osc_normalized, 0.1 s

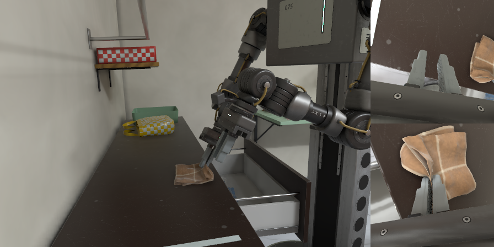R 484 -80 838, 55 0 -83, 80 -27 53, 4. L 547 114 940, 45 -15 -88, -24 -97 4, 18. Base. Camera 896 662 1162, -42 -89 -20, -90 43 -4

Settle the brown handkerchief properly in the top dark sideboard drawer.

[0.000, 0.000, 0.000, 0.000, 0.000, 0.000, 0.53, 0.000, 0.000, 0.000, 0.000, 0.000, 0.000, 0.67, 0.000, 0.000, 0.000]
